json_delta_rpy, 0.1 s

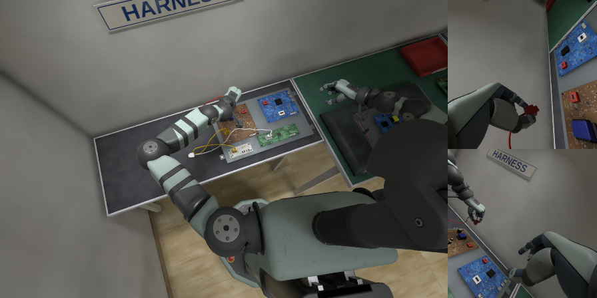R 505 -224 253, 23 45 -86, 82 38 42, 19, tips 13 17 104, 13 62 105, 5 36 62, -8 34 55. L 605 105 141, 40 4 -92, -74 61 -29, 7, tips 13 -25 104, 13 -52 106, 6 -37 55, -8 -35 49. Base. Camera 73 224 985, 34 -6 -94, -13 -99 1

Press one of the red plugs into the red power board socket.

{"right": {"grip": 0.24}, "left": {"position": {"x": -0.8, "y": -6.2, "z": -2.3}, "rotation": {"roll": 2.2, "pitch": -0.8, "yaw": -3.5}, "grip": 0.00}}
